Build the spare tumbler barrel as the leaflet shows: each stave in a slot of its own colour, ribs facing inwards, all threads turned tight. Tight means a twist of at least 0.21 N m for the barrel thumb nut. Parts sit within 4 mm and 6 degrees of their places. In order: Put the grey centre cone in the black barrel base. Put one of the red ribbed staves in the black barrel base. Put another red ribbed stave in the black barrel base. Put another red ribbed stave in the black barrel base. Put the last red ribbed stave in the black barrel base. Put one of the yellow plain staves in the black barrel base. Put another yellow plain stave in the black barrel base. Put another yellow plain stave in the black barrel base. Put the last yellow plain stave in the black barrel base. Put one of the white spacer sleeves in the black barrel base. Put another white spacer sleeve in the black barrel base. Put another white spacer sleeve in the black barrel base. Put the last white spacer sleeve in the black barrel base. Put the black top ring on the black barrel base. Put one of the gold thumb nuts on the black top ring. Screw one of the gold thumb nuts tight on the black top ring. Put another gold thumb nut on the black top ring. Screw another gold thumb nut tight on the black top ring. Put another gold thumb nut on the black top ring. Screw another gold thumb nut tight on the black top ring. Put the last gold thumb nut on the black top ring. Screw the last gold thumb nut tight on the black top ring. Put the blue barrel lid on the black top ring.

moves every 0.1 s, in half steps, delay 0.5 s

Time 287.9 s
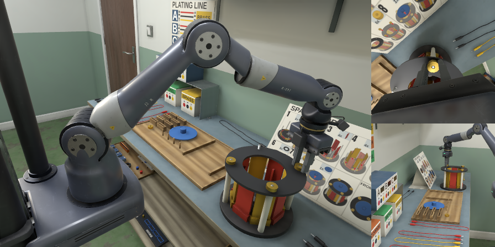C527 R588607385500600500522500402027e509517380

R494500501502612501500
R494500501503610500500
R494500501503612500500
R496500499502614501500
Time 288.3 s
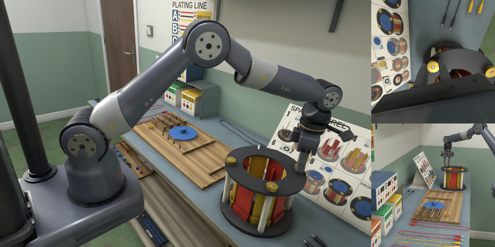C527 R588607385500600499442499418027e509517380

R496500499502612501500
R496500499500610500500
R497500500500610500500
R497500500500606500500
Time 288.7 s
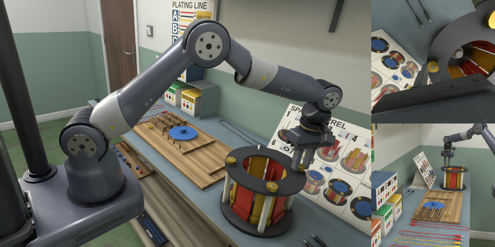C527 R588607385500600499401500487027e509517380

R497500500500584500500
R497500500501556498510
R497500500501528498509
R498498499500510500500
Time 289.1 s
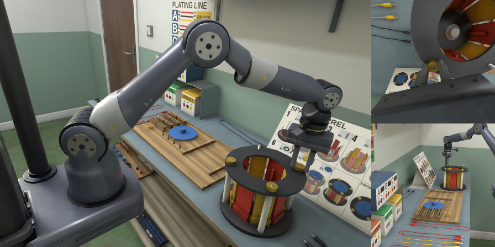C527 R588607385500600499424500565027e509518380

hold
R498498499500492500500
R497498500500452500500
R497498500500412500500
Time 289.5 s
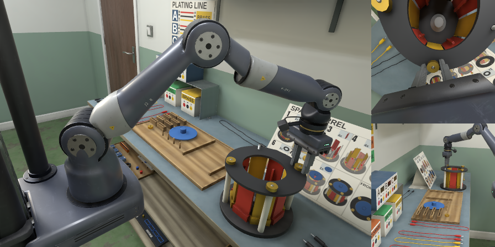C527 R587607385500600500469500595036e509517380

R498498499500392500500
R498498499500390500500
R498498499500390500500
R498498499500390500500
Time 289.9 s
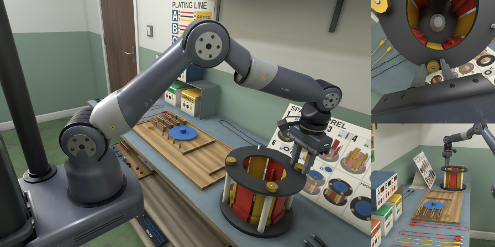C527 R587607385500600500465500594036e509518380

R498500499500390500500
R497500500500390500500
R497498500500390500500
R498498499500390500500
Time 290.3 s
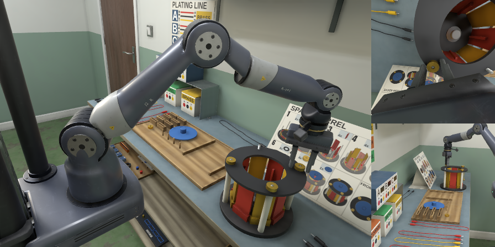C527 R587607385500600500409500540036e509518380

R498498499500390500500
R498498499500390500500
R497498500500388500500
R498498499500388500500
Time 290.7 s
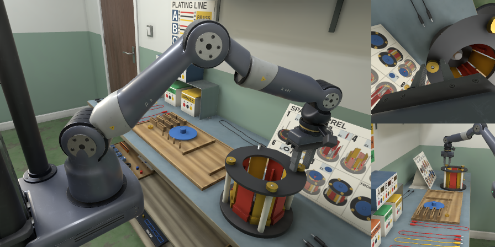C527 R587607385499600500409499459036e509518380

R498498499500390500500
R498498499500390500500
R497498500500390500500
R497498500501388498500
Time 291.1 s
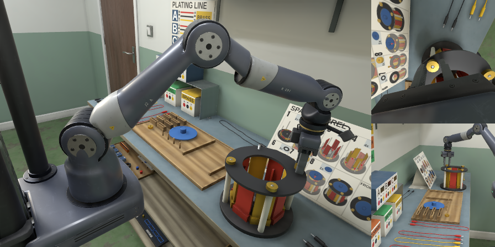C527 R587607385499600500468499405036e509518380

R498498499501390498500
R498498499498390499500
R498500499498388499500
R497500500500388500500
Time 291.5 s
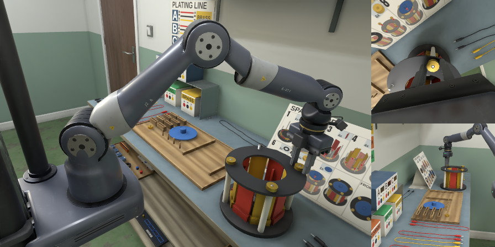C527 R587607385499600500548500412036e509518380

R498498499500390500500
R498498499498390499500
R498498499498390499500
R497498500500394500500
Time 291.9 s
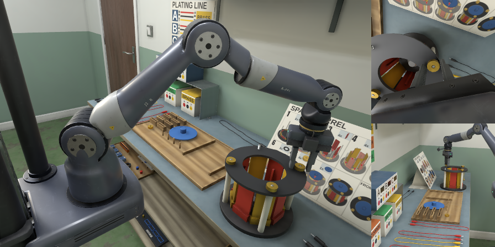C527 R587607385500600500597500477036e509517380

R497498500500418500500
R498500499500446500464
R498498499500472500500
hold
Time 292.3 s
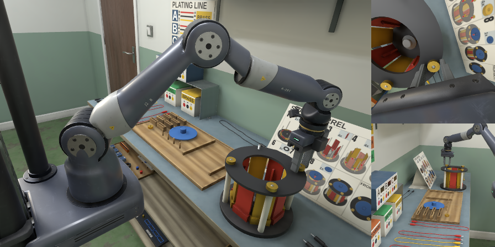C527 R587607385500600500583500556036e509517380

hold
hold
hold
R497498498500546500500
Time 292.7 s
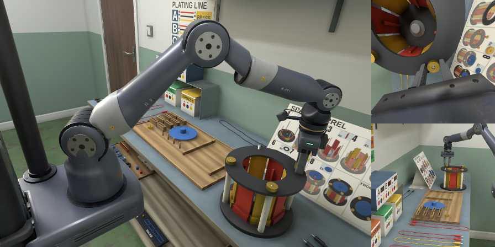C527 R587607385499600500541501591029e509518380

R497498498500592500500
R497498498500610500500
R497498498500612500500
R497498498500614500500
R497498498500614500500
R497498498500612500500
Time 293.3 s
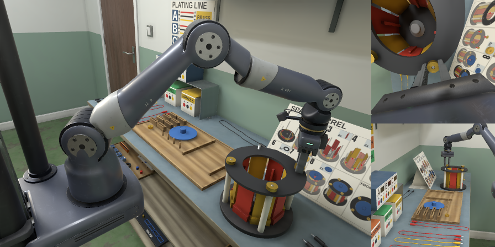C527 R587607385500600500551500586027e509518380

R495498497500612500500
R495498497500612500500
R495498497500612500500
R494498498500612500500
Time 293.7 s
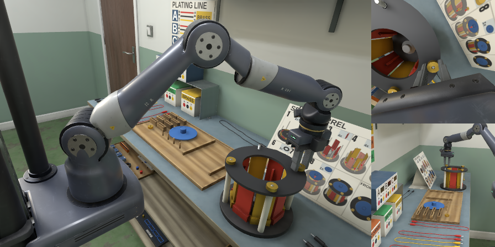C527 R588607386500600500598500521027e509518380

R494498498500612500500
R494498498500612500500
R494498498502614501500
R494498498502612501500
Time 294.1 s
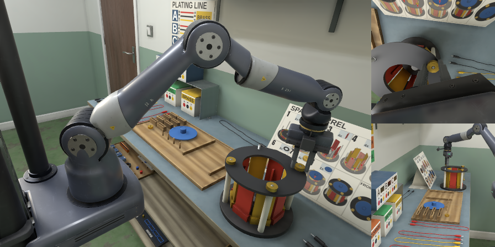C527 R588607385500600500581500441027e509518380

R494498498502610501500
R493498500502612501500
R494498501501612498500
R494498501501612498500
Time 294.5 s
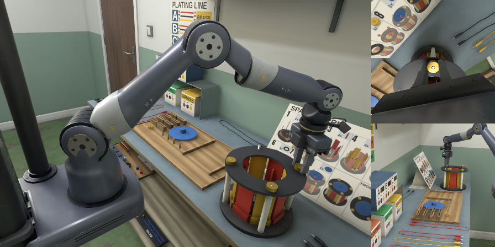C527 R588607385500600499511499401027e509518380

R494498501503612500500
R494498501503612500500
R494498501502612501500
R494498501502612501500
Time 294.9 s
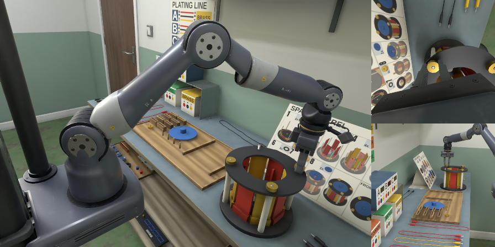C527 R588607385500600499434499425027e509518380

R497498500500612500500
R497498500500612500500
R497498500501606498500
R497498500501584498500
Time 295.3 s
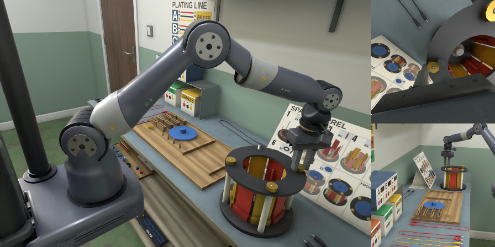C527 R588607385500600499400500498027e509518380

R497498500500556500510
R497498500500528500509
R498498499501510498500
R498498499
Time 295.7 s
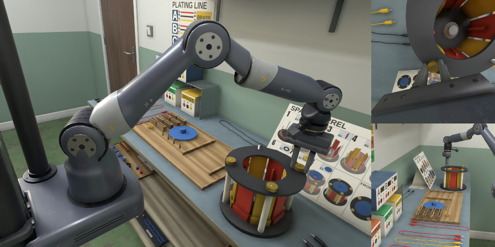C527 R587607385500600499431500572027e509518380

R498498499500492500500
R497498500500452500500
R497498500500410500500
R498498499500390500500
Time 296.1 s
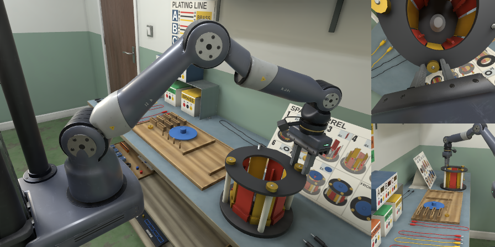C527 R587607385499600499470501595036e509518380

R498500499500386500500
R498500499500386500500
R497498500500388500500
R498498499500388500500
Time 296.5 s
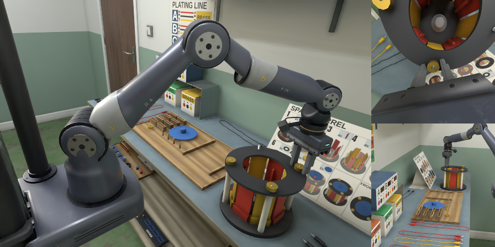C527 R587607385500600500457500590036e509517380

R498498499500388500500
R498498499500386500500
R497498500500386500500
R497498500500386500500
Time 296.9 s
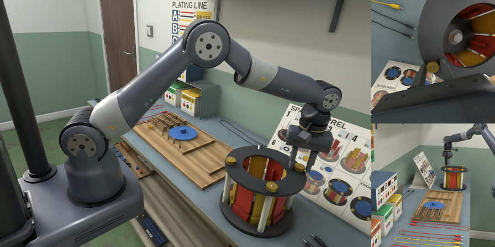C527 R587607385500600500404500528036e509518380

R498498499500386500500
R498498499500386500500
R498498499500388500500
R498498499501388498500
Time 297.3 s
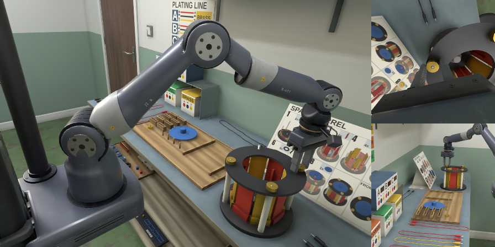C527 R587607385499600500415499447036e509518380

R498498499501386498500
R498498499498386499500
R497498500498392499500
R497500500500416500500
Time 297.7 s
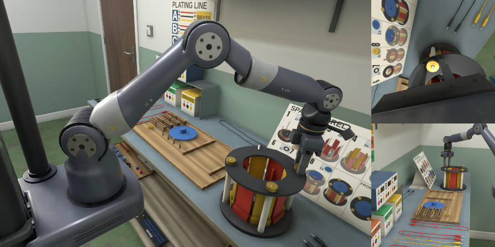C527 R587607385499600500484500401036e509518380

R498500499500444500464
R498498499500472500500
hold
hold
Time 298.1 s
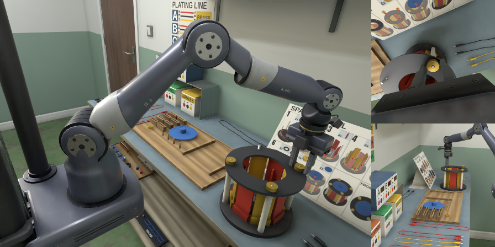C527 R587607385500600500564500423036e509518380

R497498500500500500500
hold
hold
R497498500500542500500
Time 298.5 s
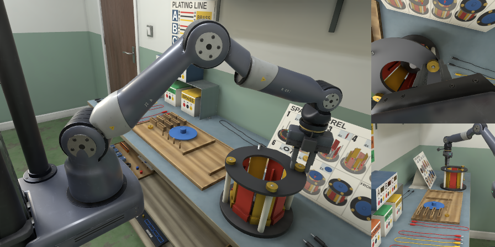C527 R588607385500600500591500459027e509518380

R497498500500582500500
R497498500500596500500
R497498500500598500500
R497498500500600500500
R497498500500600500500
R497498500500600500500
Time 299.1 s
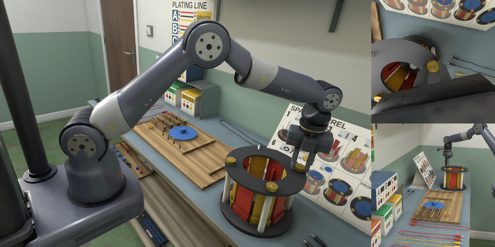C527 R588607385500600500586500449027e509518380

R498498499500598500500
R498498499500598500500
R498498499500594500500
R497498498500574500500
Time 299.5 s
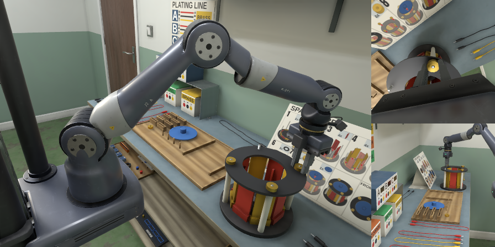C527 R587608385500600500530500405027e509518380

R497498498501552498500
R497498498500540500500
R497498498500536500500
R497498498500528500500
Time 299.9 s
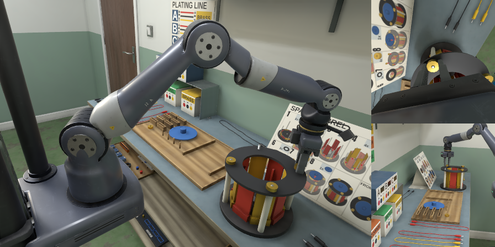C527 R587608385500600499457499410027e509518380

R497498498500518500500
R497498498500514500500
R497498498500512500500
R497498498500512500500
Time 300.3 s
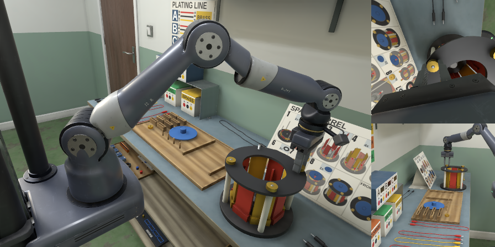C527 R588608385500600499423499437027e509518380

R497498498500512500500
R498498499500498500500
hold
hold
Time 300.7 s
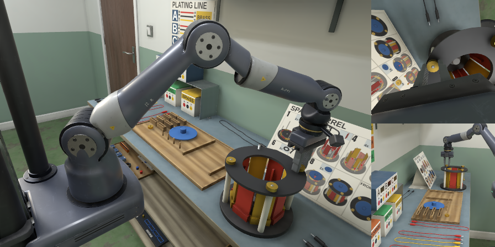C527 R588608385500600499413499450027e509518380

hold
hold
R497498498500508500500
R497498498501516498500
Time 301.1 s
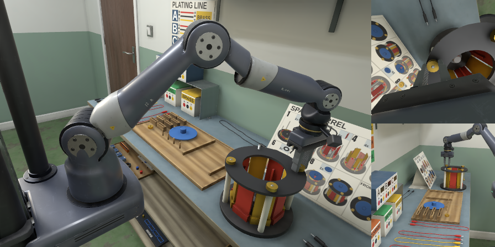C527 R588608385500600499411499455027e509518380

R496498499501514498500
hold
hold
R496498499500516500500
R496498499500530500500
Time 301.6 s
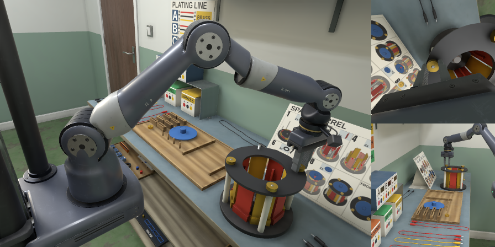C527 R588608385500600499410499457027e509518380

R496498499500522500500
hold
R496498499500504500500
hold
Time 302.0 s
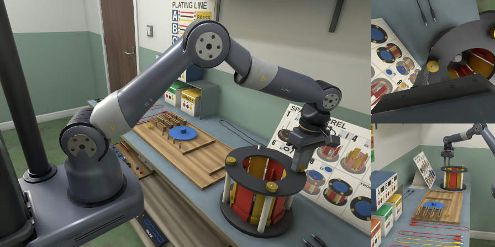C527 R588608385500600499408500461027e509518380

R496498499500502500512
hold
hold
hold
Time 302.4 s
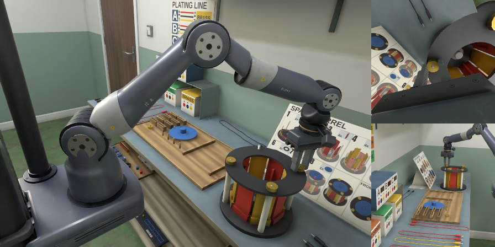C527 R588608386500600499404500472027e509518380

hold
R498498499
hold
hold
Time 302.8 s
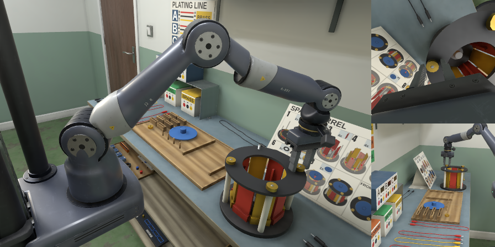C527 R587607385500600499404500473039e509517380

R495478504
R487458511500496500500
R466452534500484500500
R440458560500474500500
R422472582500466500500
R412488592500460500500
R407496596502458501500
R408498594502458501503
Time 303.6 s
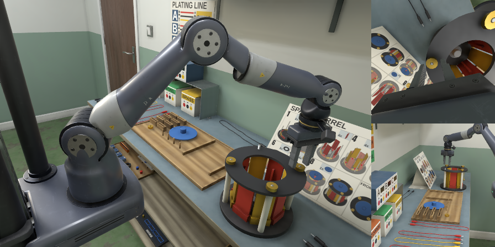C527 R586603386500600499404500472039e507515381

R409502597502458501500
R410506595500460500500
R408514594500460500500
R409522593502460501500
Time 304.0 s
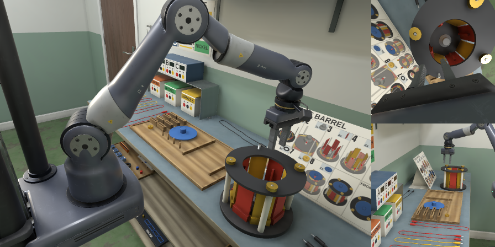C527 R571598403500600499414500450039e495505388

R410530595502458501500
R414532593502460501500
R411534594502460501500
R411534594502460501500
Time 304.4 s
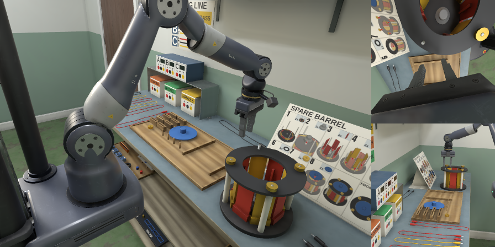C527 R552598424500600499433500425042e484498395

R411532594502460501500
R413532590502460501500
R412534592502460501500
R412534592502460501500
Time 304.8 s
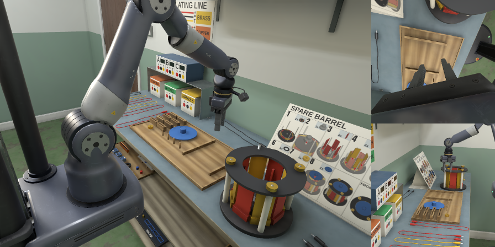C527 R533604445500600500459500409042e477497404

R412532592501460498500
R412532592501460498500
R412532592502460501500
R412534592502460501500
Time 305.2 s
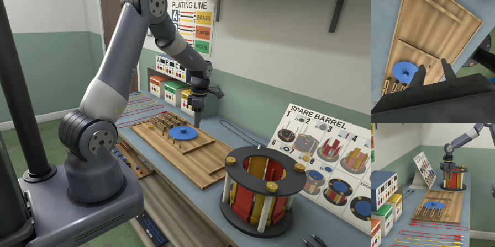C527 R513612465500600500489500401042e471500415

R412534592502460501500
R412532592502460501503
R413534590502460501500
R420538585502462501500
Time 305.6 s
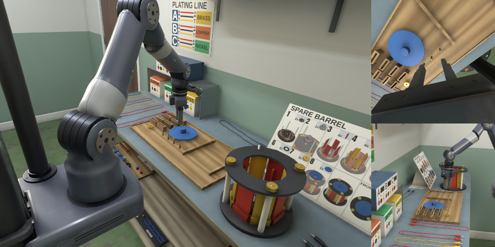C527 R494619486501600500519499402042e465505428

R433544570502468501500
R450548553502476501500
R471546531502488501500
R488538513503494500500
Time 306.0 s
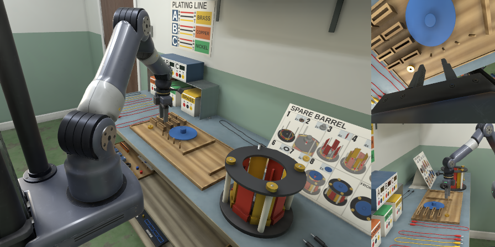C527 R475627506500600500548500412045e457516442

R496520502
hold
hold
hold
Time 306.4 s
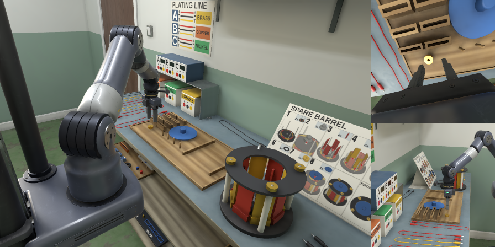C527 R461636522500600500568500426045e450529454

R501498498
hold
R501506498500498500500
R501518496497492500500
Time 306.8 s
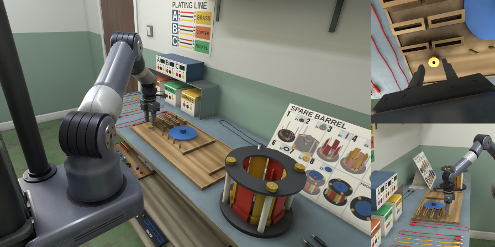C527 R459642524500600501570500428045e450533456

R501526496497490500500
R500528497500494500500
R500520497
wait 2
R501498498500500500460
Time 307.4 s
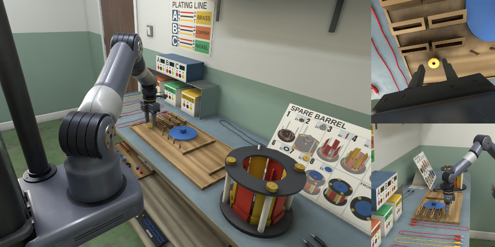C527 R459644524500600500571500430045e450534457

R501498498500500500460
R500498497500500500460
R500498497
hold
